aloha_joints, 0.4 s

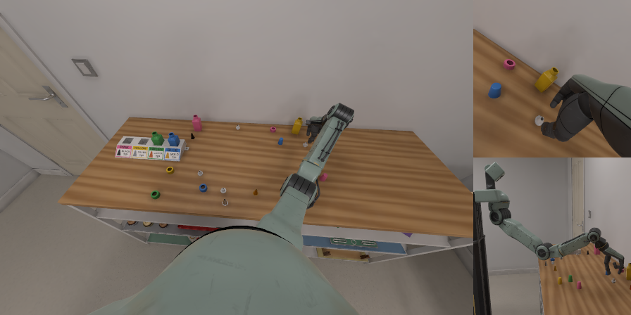R joints 31 52 66 16 -84 -24, 770 -338 71, 0 0 -100, 100 -9 0, 23, tips 20 27 149, 20 86 150, 8 53 90, -13 48 80. Torso joints 564. Base. Head 5 50. Camera 107 6 660, 64 5 -77, 8 -100 0
[0.549, 0.902, 1.148, 0.272, -1.461, -0.411, 0.20, 0.020, 0.027, 0.149, 0.020, 0.086, 0.150, 0.008, 0.053, 0.090, -0.013, 0.048, 0.080, 0.564, 0.000, 0.000, 0.000, 0.080, 0.879]

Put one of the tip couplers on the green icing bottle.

[0.549, 0.908, 1.155, 0.271, -1.473, -0.408, 0.21, 0.020, 0.027, 0.149, 0.020, 0.086, 0.150, 0.008, 0.053, 0.090, -0.013, 0.048, 0.080, 0.542, 0.000, 0.000, 0.000, 0.082, 0.880]
